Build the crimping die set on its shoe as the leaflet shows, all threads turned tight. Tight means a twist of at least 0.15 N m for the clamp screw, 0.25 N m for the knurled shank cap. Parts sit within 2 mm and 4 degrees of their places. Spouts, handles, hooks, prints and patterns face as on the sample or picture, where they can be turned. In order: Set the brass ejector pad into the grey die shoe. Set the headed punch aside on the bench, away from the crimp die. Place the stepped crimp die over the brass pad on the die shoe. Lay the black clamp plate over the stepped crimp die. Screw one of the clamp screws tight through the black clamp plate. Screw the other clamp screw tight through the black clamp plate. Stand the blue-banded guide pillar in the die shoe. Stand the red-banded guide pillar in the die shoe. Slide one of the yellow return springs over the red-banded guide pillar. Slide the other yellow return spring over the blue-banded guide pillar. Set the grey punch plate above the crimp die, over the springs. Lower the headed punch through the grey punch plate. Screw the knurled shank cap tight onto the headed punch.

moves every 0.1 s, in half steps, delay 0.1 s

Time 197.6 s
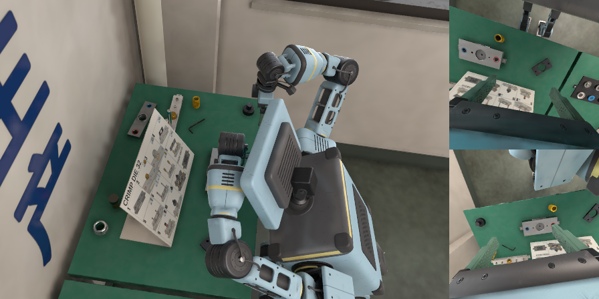C554 R549775487500600500496500400110e616744514 L518782415500600501495501400110e518753342

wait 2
R500500504499502502500
R499500509496504502500
R500500516495506504500
R500500523494508506500
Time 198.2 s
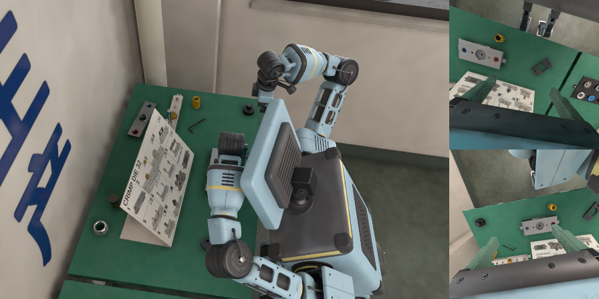C554 R549775488498600498493498400110e617746516 L518782415500600501495501400110e518753342

R500500531492510505500
R500502535490512505500e516526516
R499506541487514506500e518532520
R498508546486516508500
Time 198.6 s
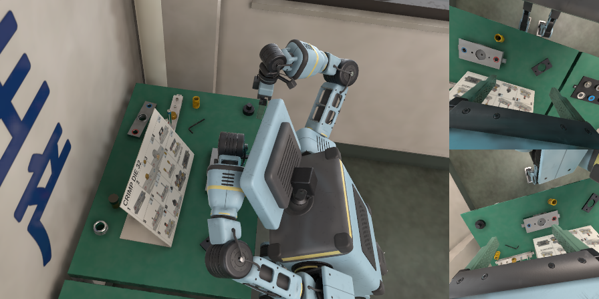C554 R548776496493599490484489402110e620752520 L518782415500600501495501400110e518753342

R497512547485518510500
R495516551483518509500
R493520554481518508500
R492528556481518505500
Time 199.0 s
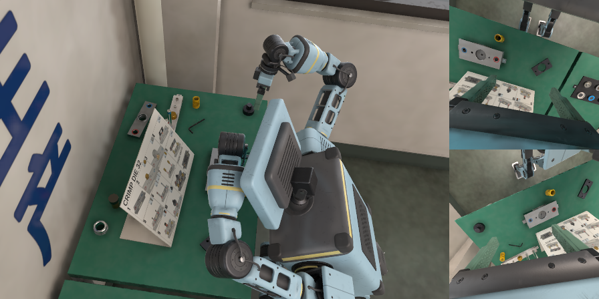C554 R547779507485597479472475407110e623763527 L518782415500600501495501400110e518753342

R489534554479518504500e497562533
R482538552479518504500e487568537
R476544548480516502500e481568535
R471550544479514499500e474562531
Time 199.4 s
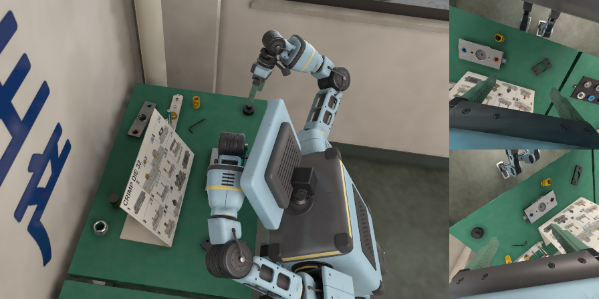C554 R544787518479591466462460417110e621778534 L518782415499600501495501400110e518753342

R466554538481512496500e469560528
R459554529483510494500e457560528
R452554522485508493500e450558526
R447554515488508493500e445548521
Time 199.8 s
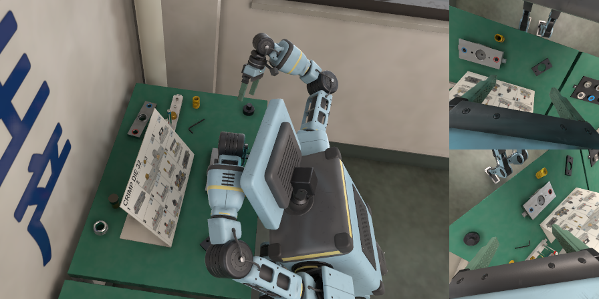C554 R535799525479587455454450426110e612791540 L518782415500600501495501400110e518753342

R442554507491506492500e440542518
R439550501493504489500e435536515
R439544493497502489500e432526513
R438538491500502488500e433516506
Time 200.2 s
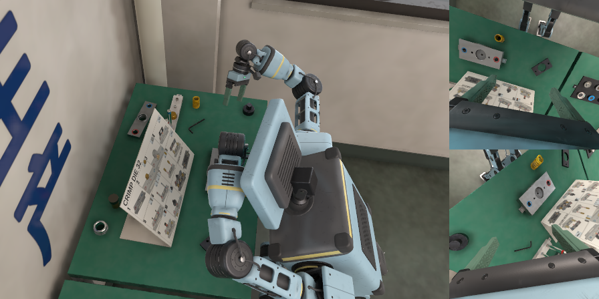C554 R522810526484585450448450431110e598799544 L518782415500600501495501400110e518753342

R438532486504502489500
R439528484508502486500
R442522484512502488500e433492495 Le500500500
R445514486513502489500e441480490
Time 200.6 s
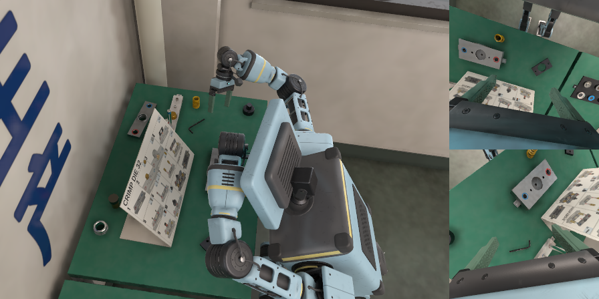C554 R509816523492589454443458430110e584800544 L518782415500600501495501400110e518753342

R444508488518504490500e437472488
R450504491522504490500e443472487
R458500496521506492500e454472487
R463492499520506494500e460466485
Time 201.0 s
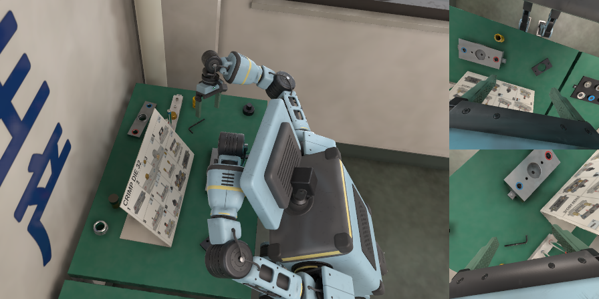C554 R498817521497595468438474426110e571794541 L518782415500600501495501400110e518753342

R468488502521506496500e467460485
R472486504521506496500e470462484
R477484507521506496500e474466485
R481484508520508498500e480468486
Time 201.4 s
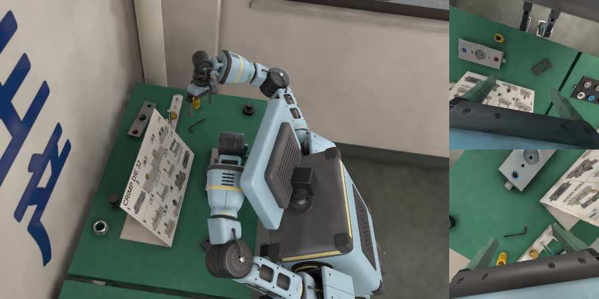C554 R492814522500599483434487426110e565786537 L518782415500600501495501400110e518753342

R483482509517508499500e485470486
R488482509514506499500e484474488
R489484510514506499500e490478489
R492486509512504500500e493480491
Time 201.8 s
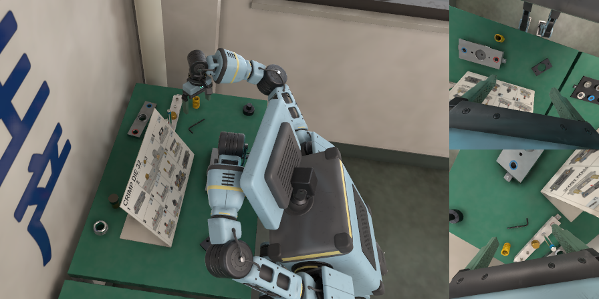C554 R489810524500600496430497429110e562780535 L518782415500600501495501400110e518753342

R494490506507504500500e497486493
R498492503504502500500
hold
R499498502502500501500
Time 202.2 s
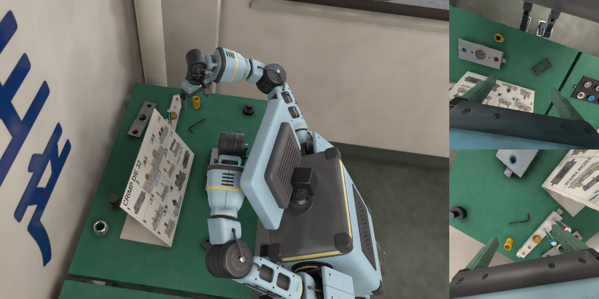C554 R488808525500600499428500430110e561778534 L518782415500600501495501400110e518753342

hold
hold
R491508507500504500460
R481518516500508500460e485512498
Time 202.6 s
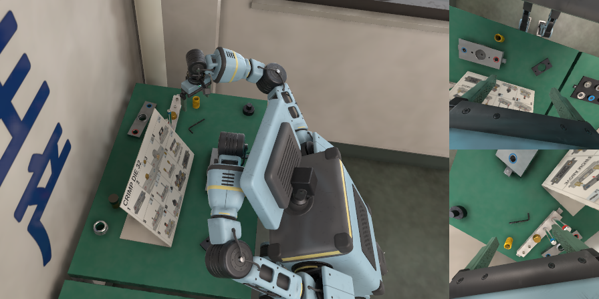C554 R487809525500600500428500431109e561778534 L518782415500600501495501400110e518753342

R468534530500514500460
R455550543500520500460
R446558551500524500465
R439562554500526500500
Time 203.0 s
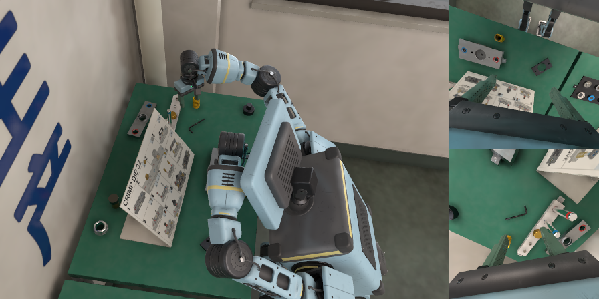C554 R478818534500600499419500442051e554781531 L518782415500600501495501400110e518753342

R436566548501528498500
R439566536503526499500
R447562515502520501500
R458558500501512503500
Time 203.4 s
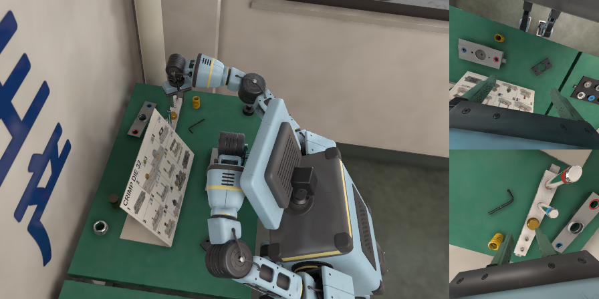C554 R466833541501600500409501458045e540786524 L518782415500600501495501400110e518753342

R475548494501506503500
R492534498
R500518500
hold
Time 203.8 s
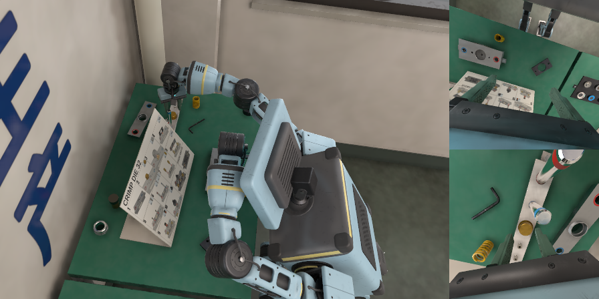C554 R462840541500600500408500460045e537789523 L518782415500600501495501400110e518753342

hold
hold
hold
R497512501
R495524501
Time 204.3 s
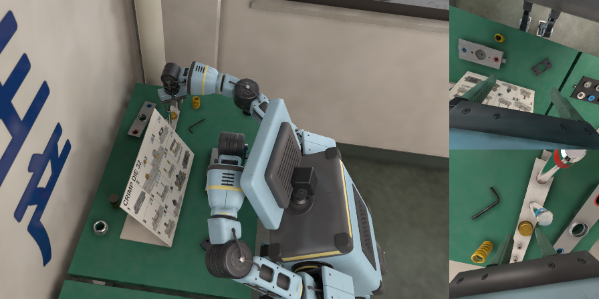C554 R462841541500600500408500460045e537790523 L518782415500600501495501400110e518753342

R494528499
R496524500
R500520500
R500516500
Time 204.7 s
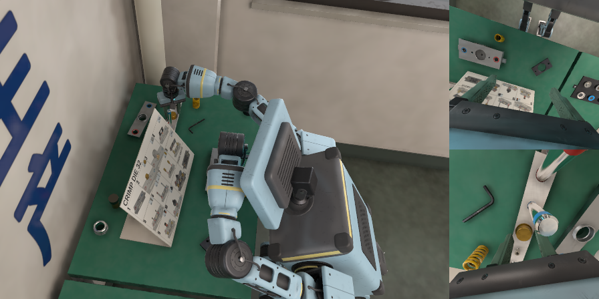C554 R461847541500600500408500460045e536792522 L518782415500600501495501400110e518753342

R500510500
hold
hold
R500500500500500500460
R500500500500500500460
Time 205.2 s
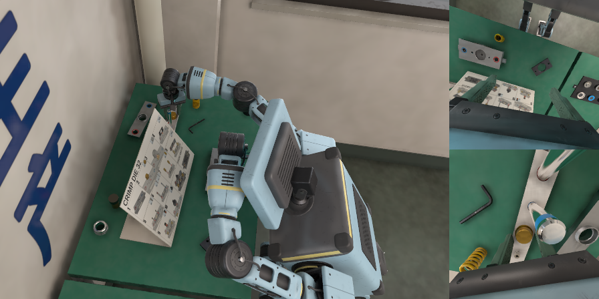C554 R461848541500600500408500460045e537793523 L518782415500600501495501400110e518753342

R500500500500500500461
hold
hold
hold
R500486500
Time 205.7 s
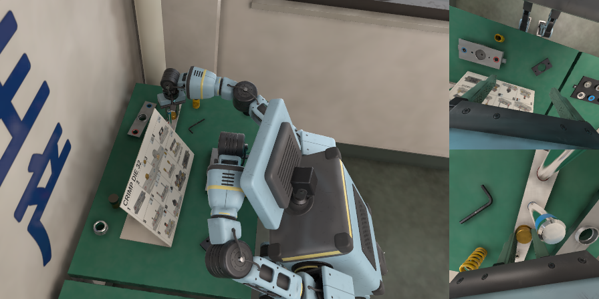C554 R461848541500600500408500460030e537793523 L518782415500600501495501400110e518753342

R502474501
R512466500500494500500
R524464498500486500500
R548468494500472500500
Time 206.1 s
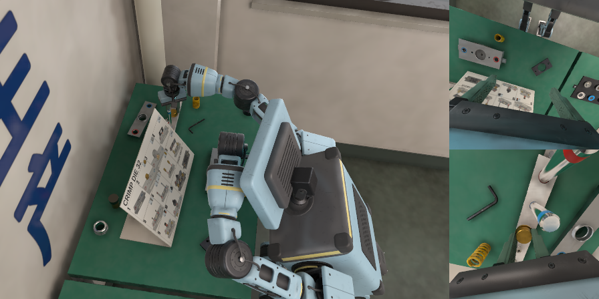C554 R464842541500600500410500456030e540790525 L518782415500600501495501400110e518753342

R567474486500458500500e575484550
R574480470498448499500e579492547
R572484450498444499500e574500540
R566488433498444499500
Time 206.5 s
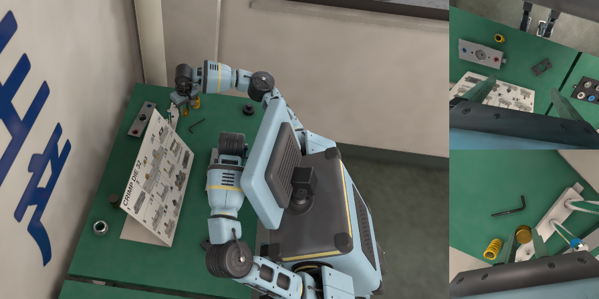C554 R479837534499600500432500427030e556788535 L518782415500600501495501400110e518753342

R562492421499444497500
R557494413499442497500
R553494408498442499500
R552496405498442499500
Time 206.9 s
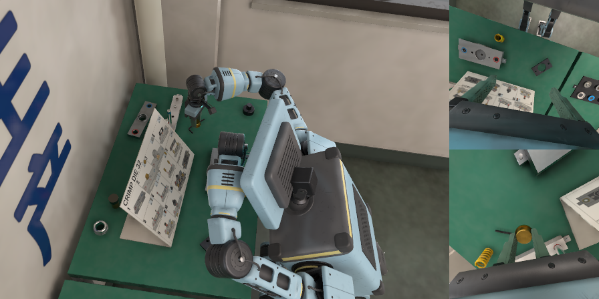C554 R492836516500600500468500405030e565790539 L518782415500600501495501400110e518753342

R551498404498442499500
R548498405498442499500e503492499
R548498405500442500500e496484495
R549498403500442500500
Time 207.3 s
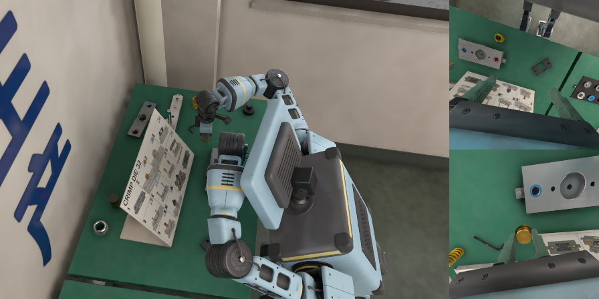C554 R503835496500600500512500401030e566789539 L518782415500600501495501400110e518754342

R550498406498444499500
R547498410498446499500e473500491
R543500416499450497500e466494487
R536506433499458497500
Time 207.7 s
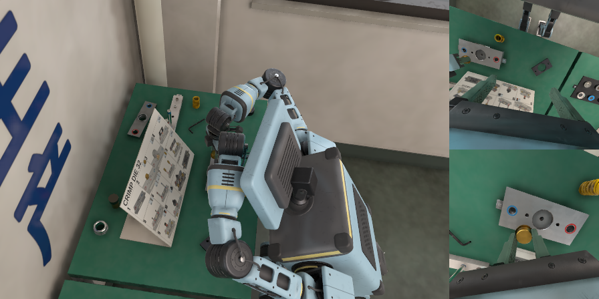C554 R513835477500600500550500413030e561788537 L518782415500600501495501400110e518753342

R526512453498470499500
R515520474498484499500
R505522491500494500500
R501514498
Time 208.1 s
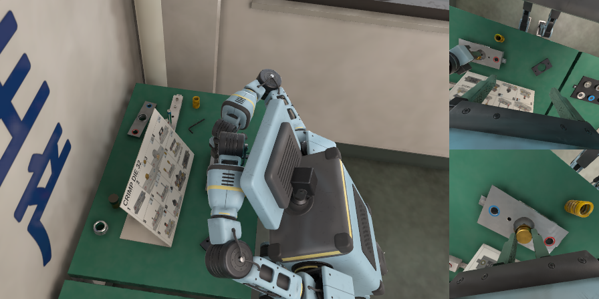C554 R517839470500600500562500422030e558788535 L518782415500600501495501400110e518753342

hold
hold
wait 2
R499510502
R499522502499500502500
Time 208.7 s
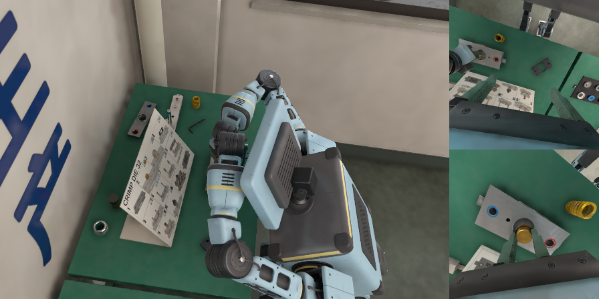C554 R517840470500600500562500421030e558788535 L518782415500600501495501400110e518753342

R499524502
R500520500
R500516500
R500516500
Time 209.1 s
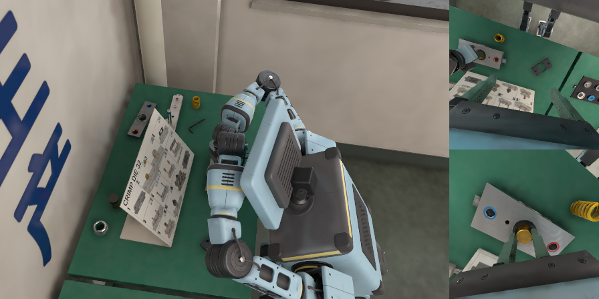C554 R517845470500600500562500421030e558790536 L518782415500600501495501400110e518753342

R500514500
R500512500
R500506500
hold
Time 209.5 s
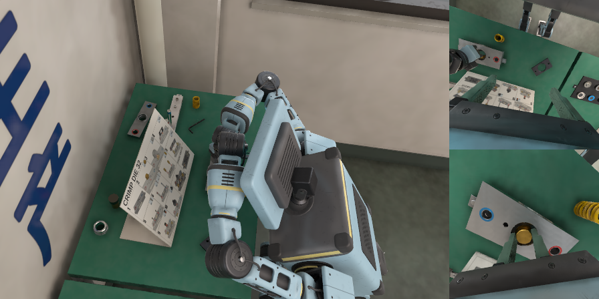C554 R517847470499600500562500421030e558791536 L518782415500600501495501400110e518753342

hold
R500504500500500500513
hold
hold
hold
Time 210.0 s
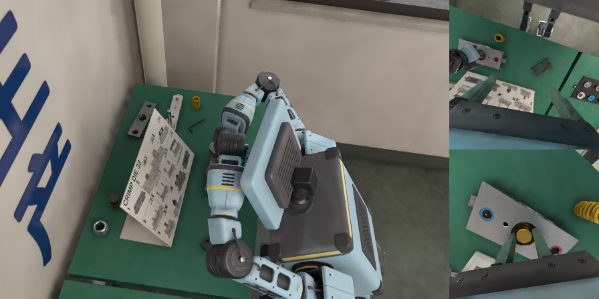C554 R517847470499600500562500421043e558791536 L518782415500600501495501400110e518753342

hold
hold
R500494500 L492508498501494498460
R499480502 L481518496499486497460
R493464512500502500500 L467532489500474493460
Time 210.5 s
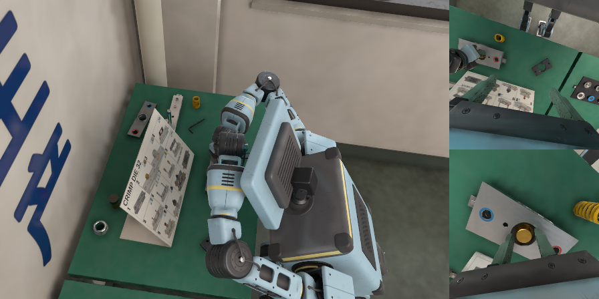C554 R517846470500600500562500421043e558791536 L517783415500600501498501400096e517754341

R486456524500504500500 L456544480501464491471
R479448539500508500500e519486504 L442554468502456489500
R472444551501510498500e519484504 L435556456502452489500
R470444554501512498500 L435554449504452489500
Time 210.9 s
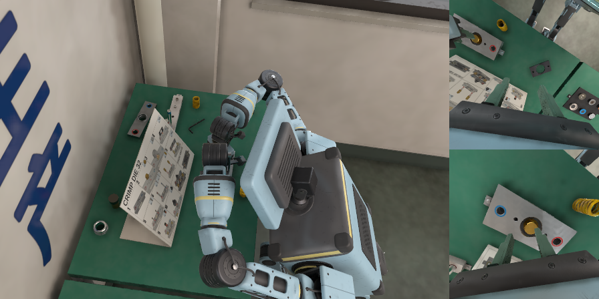C554 R513836477500600500558500419043e562788537 L506793409507600503527501404060e513761333

R473448549500510500500 L434552446504452489500
R481460535500508500500 L434552444503454490500
R488476523502506501500 L434552444505454491500e494534440
R494490510 L433550445508454491500e497532442
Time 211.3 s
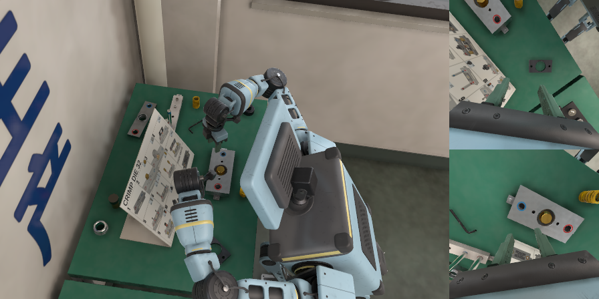C554 R508826486500600499553499415043e564787537 L491804397513599510559500419060e510770320

L433550445507452492500e500532446
R500500500 L431550447509452493500e499536451
L429552451509454493500e501536456
L427552454510454495500
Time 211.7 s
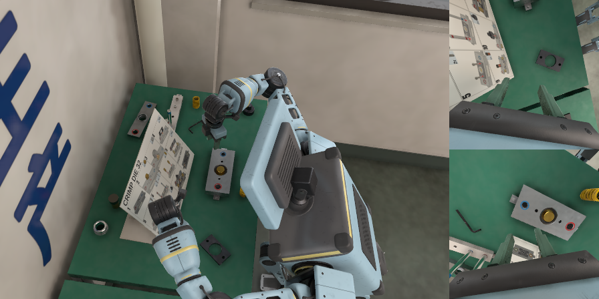C554 R507825487500600500552500415043e564787537 L476815386514597522584500446060e510777309

L424552459509454496500
L419556463509454496500
L419556468511454497500
L417556471512454500500
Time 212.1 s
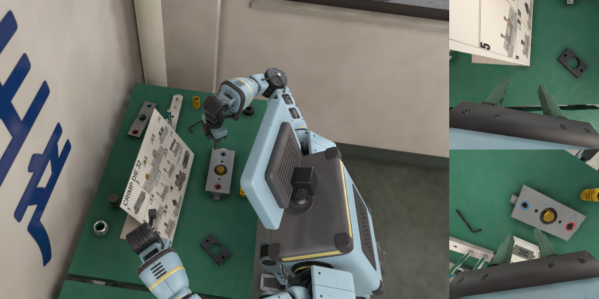C554 R507825487500600500552500415043e564787537 L459827377508594533598499478060e509786305

L417554476511454502500
L423550481509458501500
L434544486509466501500
L452532490506476501500
